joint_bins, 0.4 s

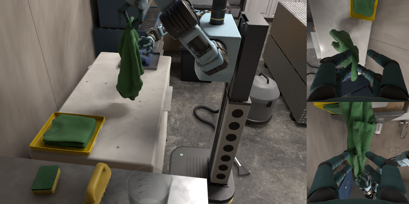R joints 69 69 -86 128 11 21 -28, 409 -23 246, 20 98 3, -98 21 -1, 34, tips 19 -25 131, 19 24 131, -19 24 131, -19 -25 131. L joints 145 35 -99 101 -64 94 69, 432 110 420, 42 0 -91, 90 8 42, 31, tips 19 28 131, 19 -19 131, -19 -13 132, -19 1 125. Torso joints 694. Base. Camera 193 1132 764, 10 -80 -59, -99 -13 1

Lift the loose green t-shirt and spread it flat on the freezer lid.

132 101 121 111 121 122 133 78 128 128 128 128 128 128 128 128 128 128 128 128 128 128 128 128 128 128 128 72 128 128 128 128 128 128 128 128 128 128 128 128 128 128 128 128
